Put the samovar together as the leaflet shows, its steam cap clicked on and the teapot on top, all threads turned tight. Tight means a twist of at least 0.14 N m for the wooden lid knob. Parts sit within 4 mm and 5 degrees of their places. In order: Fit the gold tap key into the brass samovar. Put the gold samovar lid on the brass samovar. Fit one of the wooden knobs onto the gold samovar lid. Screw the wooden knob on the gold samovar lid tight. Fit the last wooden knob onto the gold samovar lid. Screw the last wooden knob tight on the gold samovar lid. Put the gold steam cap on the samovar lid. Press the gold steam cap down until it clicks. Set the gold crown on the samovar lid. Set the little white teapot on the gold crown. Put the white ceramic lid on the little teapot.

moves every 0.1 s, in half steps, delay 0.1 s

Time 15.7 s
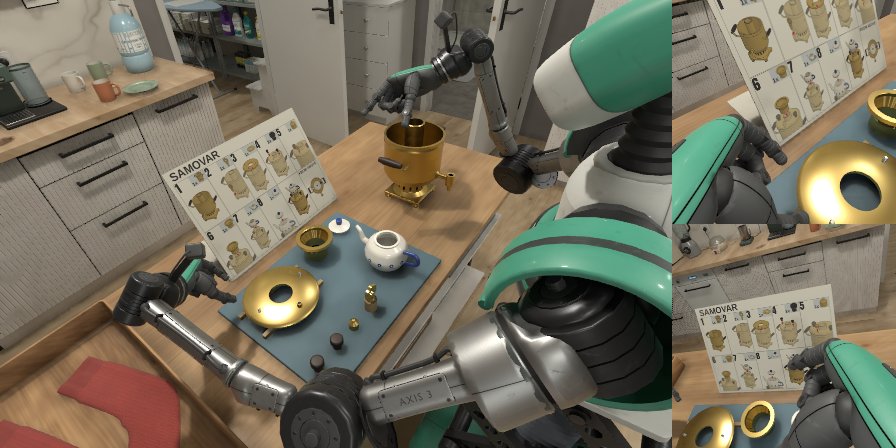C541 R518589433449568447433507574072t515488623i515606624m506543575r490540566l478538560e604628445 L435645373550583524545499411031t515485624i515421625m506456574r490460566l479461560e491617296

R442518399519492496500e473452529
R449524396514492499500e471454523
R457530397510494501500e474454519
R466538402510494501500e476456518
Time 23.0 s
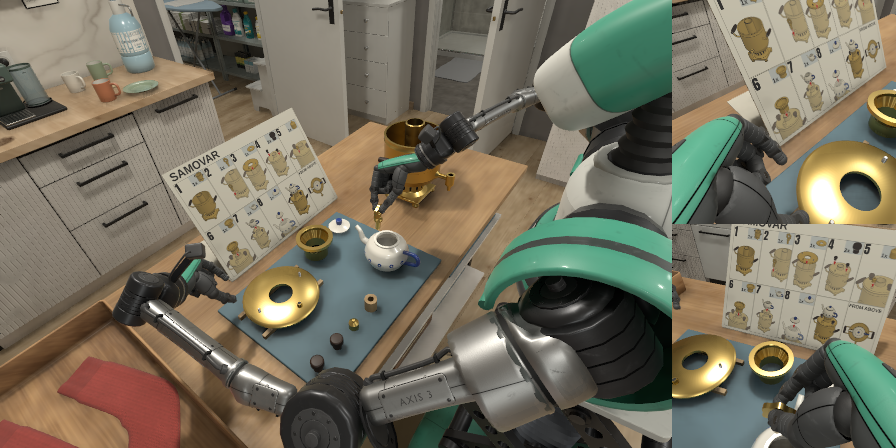C541 R519626417466584457423501563000t515539624i516555625m506545564r490542557l478541551e630588463 L435645372550583524545499411031t515485624i515421625m506456574r490460566l479461560e491617296

R561470593m500500499r500501499
R571472588
R578476583
R584482577
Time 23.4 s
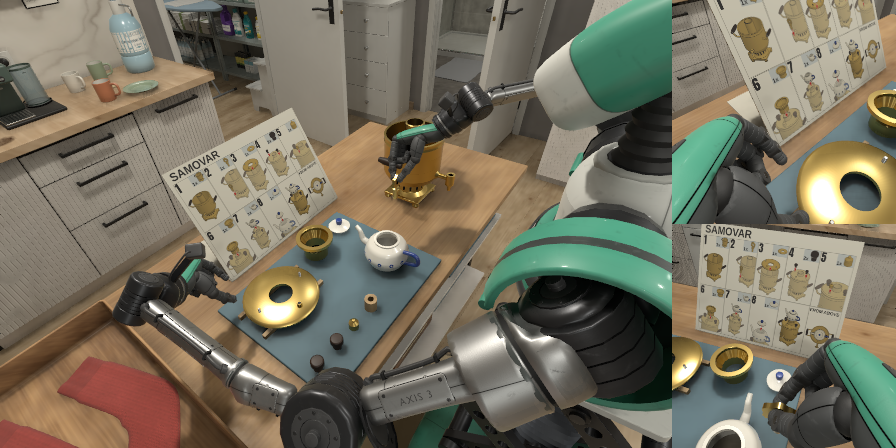C541 R533620435465583457423500563000t515539624i516555625m506545563r490542556l478541551e653584456 L435645373550583524545499411031t515485624i515421625m506456574r490460566l479461560e491617296

R589488574500500498500
R591494572
R593500570e581496434
R593506570e565504436
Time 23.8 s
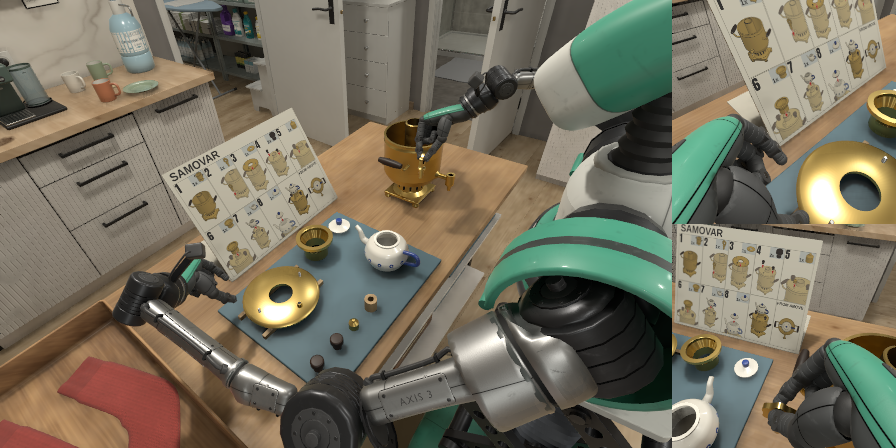C541 R551618450465584458423501564000t515539624i516555625m506545563r490543556l478541551e671581443 L435645372550583524545499411031t515485624i515421625m506456574r490460566l479461560e491617296

R591514572
R583528569
R571540566
R549546547
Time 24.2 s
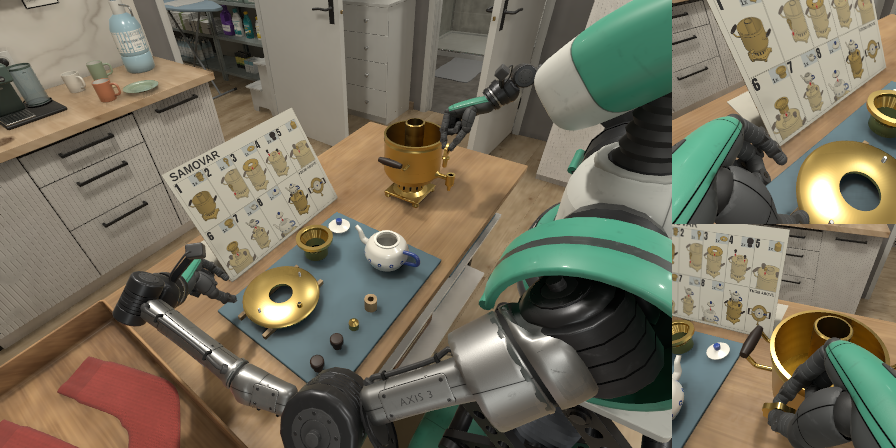C541 R568622464465583457423501564000t515539624i516555625m506545563r490543556l478541551e680582433 L435645372550583524545499411031t515485624i515421625m506456574r490460566l479461560e491617296

R526546525
R507534507
R502518502
R500506500
